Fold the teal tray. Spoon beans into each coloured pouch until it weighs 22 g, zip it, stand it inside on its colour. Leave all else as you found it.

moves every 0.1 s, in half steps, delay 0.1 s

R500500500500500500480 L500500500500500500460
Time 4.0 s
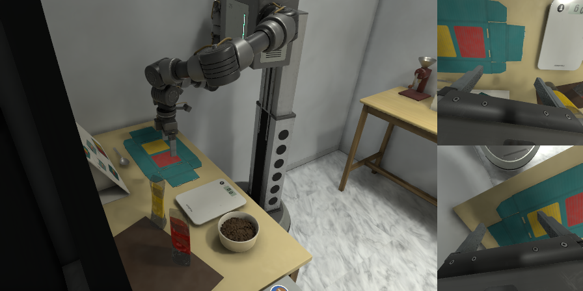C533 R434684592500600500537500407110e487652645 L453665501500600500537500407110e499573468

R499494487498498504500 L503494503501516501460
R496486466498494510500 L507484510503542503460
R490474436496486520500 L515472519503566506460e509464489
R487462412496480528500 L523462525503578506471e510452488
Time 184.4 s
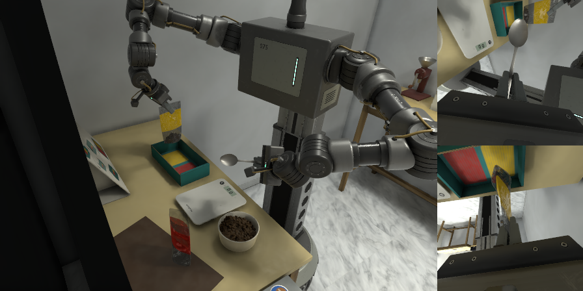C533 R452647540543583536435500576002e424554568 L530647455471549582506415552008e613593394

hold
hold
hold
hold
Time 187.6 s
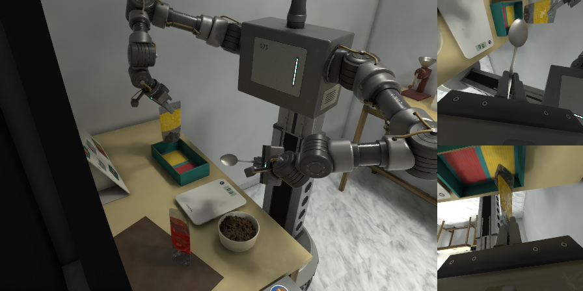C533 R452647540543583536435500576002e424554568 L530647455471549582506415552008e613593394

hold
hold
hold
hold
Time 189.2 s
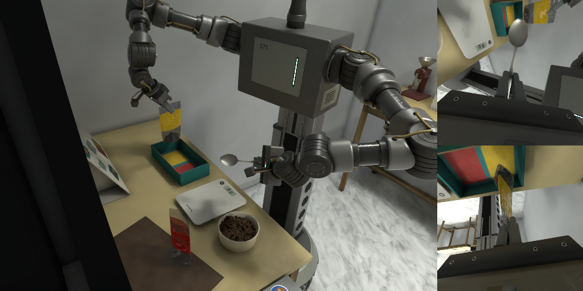C533 R452647540543583536435500576002e424554568 L530647455471549582506415552008e613593394

hold
hold
hold
hold
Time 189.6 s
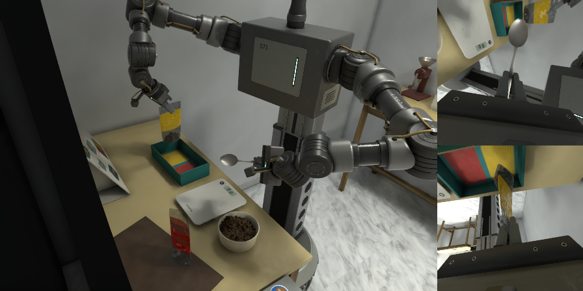C533 R452647540543583536435500576002e424554568 L530647455471549582506415552008e613593394

hold
hold
hold
hold
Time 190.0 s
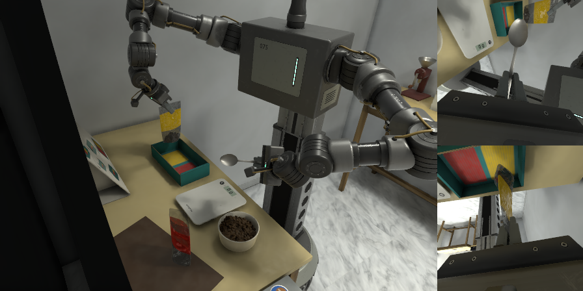C533 R452647540543583536435500576002e424554568 L530647455471549582506415552008e613593394

hold
hold
hold
hold
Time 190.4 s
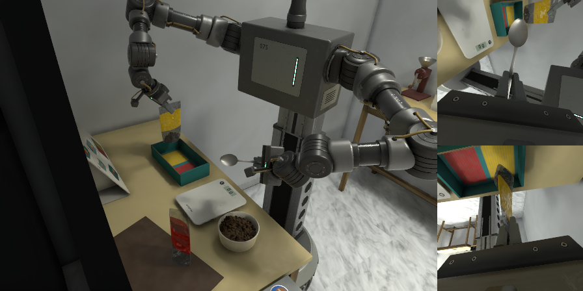C533 R452647540543583536435500576002e424554568 L530647455471549582506415552008e613593394

hold
hold
hold
hold
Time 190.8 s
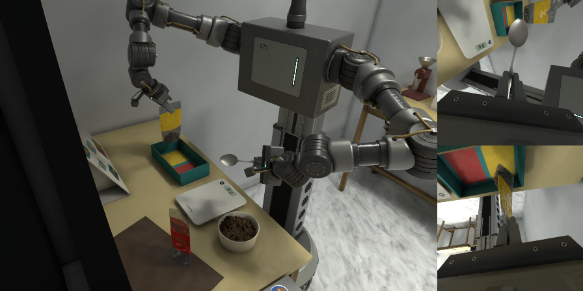C533 R452647540543583536435500576002e424554568 L530647455471549582506415552008e613593394

hold
hold
hold
hold
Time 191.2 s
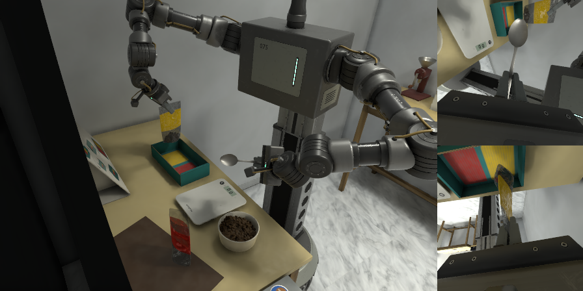C533 R452647540543583536435500576002e424554568 L530647455471549582506415552008e613593394

hold
hold
hold
hold
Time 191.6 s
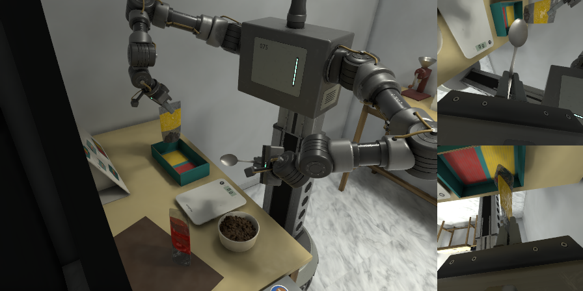C533 R452647540543583536435500576002e424554568 L530647455471549582506415552008e613593394

hold
hold
hold
hold
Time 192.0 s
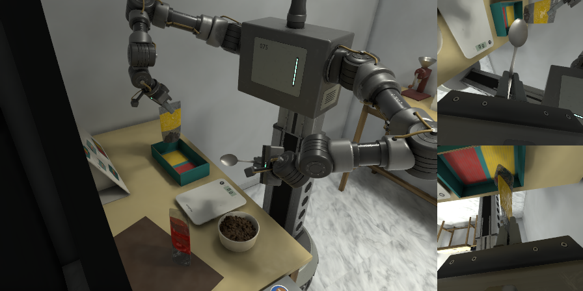C533 R452647540543583536435500576002e424554568 L530647455471549582506415552008e613593394

hold
hold
hold
R500516500
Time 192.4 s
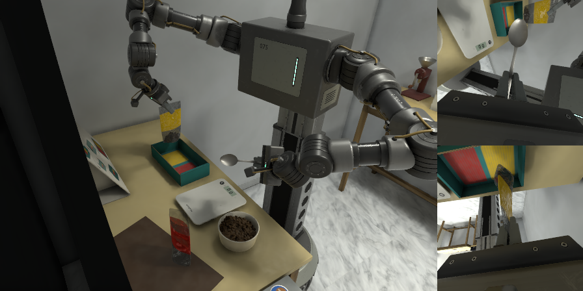C533 R452647540543583536435500576002e424554568 L530647455471549582506415552008e613593394

R500532500
R500550500
R500558500
R500564500e489552491
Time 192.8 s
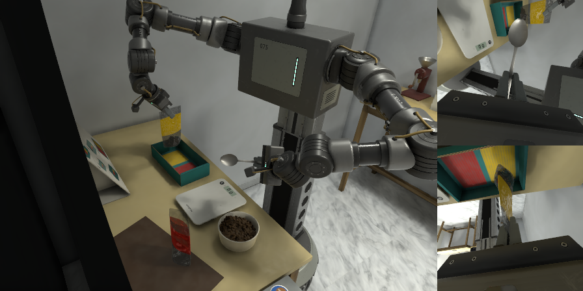C533 R452654540543583536435500576002e423558566 L530647455471549582506415553008e613593394

R499562499e489556494
R500556500e492548494
R500550500e495534491
R500540500
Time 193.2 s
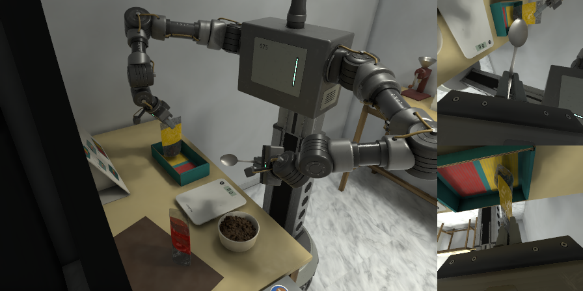C533 R452665540543583536435500576002e421568564 L530647455471549582506415553008e613593394

R500530500
R500516500
hold
hold
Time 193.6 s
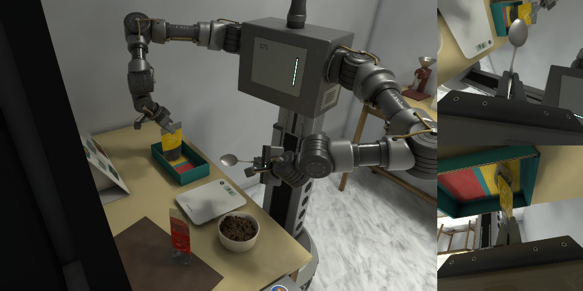C533 R452671540543583536435500576002e421572562 L530647455471549582506415552008e613593394

hold
hold
hold
hold
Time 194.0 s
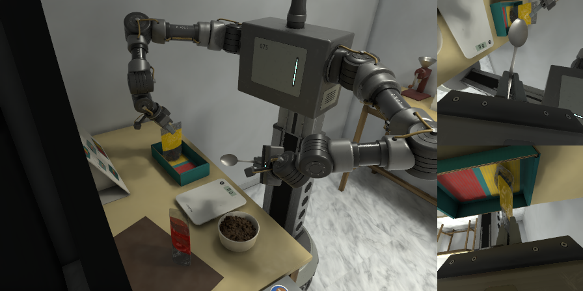C533 R452671540543583536435500576002e421572562 L530647455471549582506415552008e613593394

hold
hold
hold
hold
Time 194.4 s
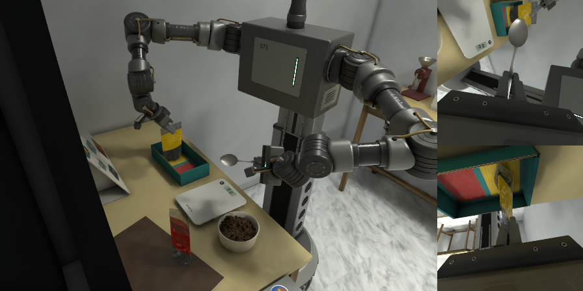C533 R452671540543583536435500576002e421572562 L530647455471549582506415552008e613593394

hold
hold
hold
hold
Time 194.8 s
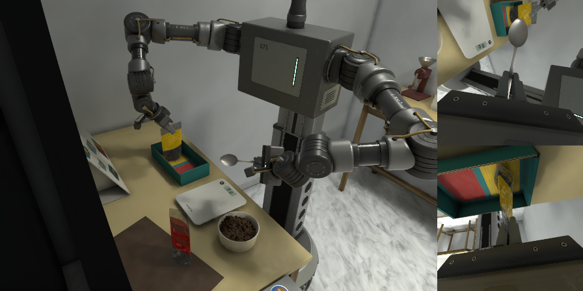C533 R452671540543583536435500576002e421572562 L530647455471549582506415552008e613593394

hold
hold
hold
R500500500500500500528
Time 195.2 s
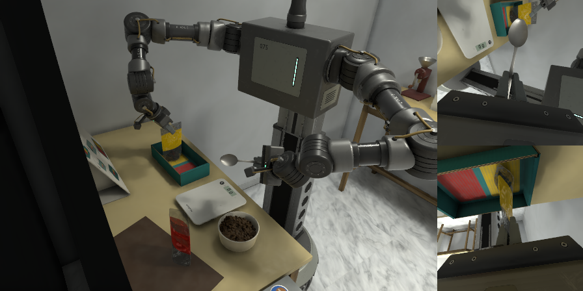C533 R452671540543583536435500576002e421572562 L530647455471549582506415552008e613593394

hold
hold
hold
hold
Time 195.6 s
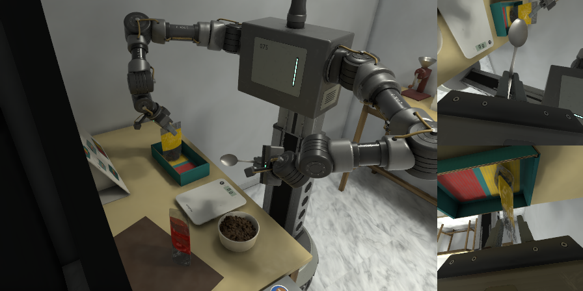C533 R452671540543583536435500576030e421572562 L530647455471549582506415552008e613593394

R501486501
R501464501
R500444500
R500434500
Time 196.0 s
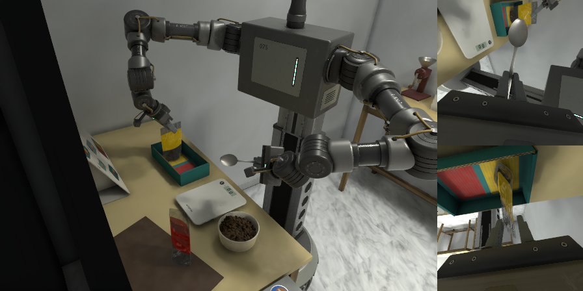C533 R452666540543583536435500576030e421570563 L529647455471549582506415552008e613593394

R500436500
R500442500
R500460500
hold
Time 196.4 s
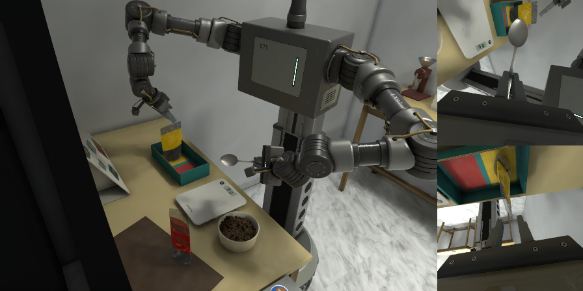C533 R452654540543583536435500576030e422563567 L530647455471549582506415552008e613593394

hold
hold
hold
R506500473500512500500 L482506492484500512500
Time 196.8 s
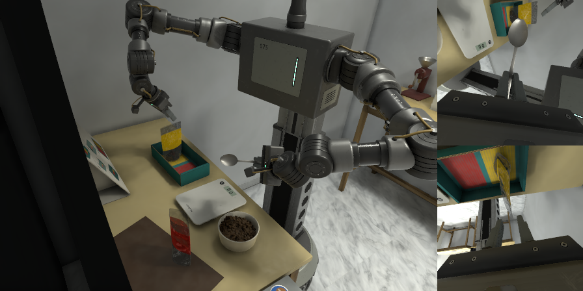C533 R452653540543583536435500576030e422561567 L530647455471549582506415552008e613593394

R511500444500524500500 L462512485466500525500
R517498406499538499500e501514469 L451514479456504535500
R521498383499548499500e503518462 L457514477459506538500
R525496370499554499500 L474508483473504527500
